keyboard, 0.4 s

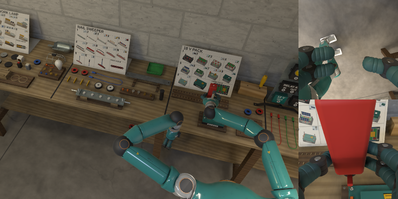R 454 1249 1115, 23 41 89, 97 -2 -24, 35, tips 0 -26 145, 12 27 146, -12 26 146. L 198 1313 806, 0 100 1, 56 0 83, 33, tips 0 26 129, 12 -24 131, -12 -24 131. Base. Camera 1485, 5 76 65, 100 -6 0

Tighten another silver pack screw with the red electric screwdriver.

R> d1 f6 x15
